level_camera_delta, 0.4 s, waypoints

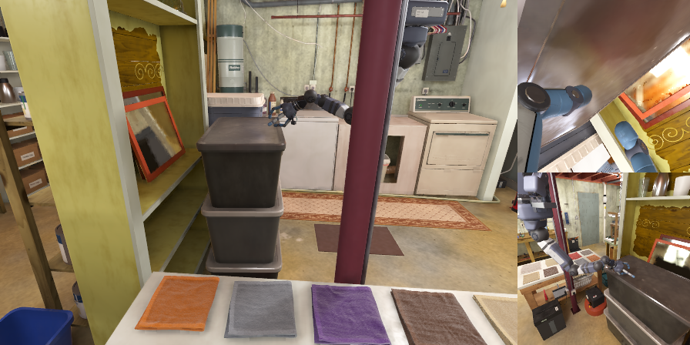R 82 296 1645, -77 57 29, -55 -82 14, 37, tips 0 -26 146, 114 0 129, 0 27 146, -111 0 132. Base. Camera 677, 0 35 94, 100 0 0

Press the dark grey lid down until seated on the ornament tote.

R426505516490522490488t500506500m500494500r497500497 B500500500
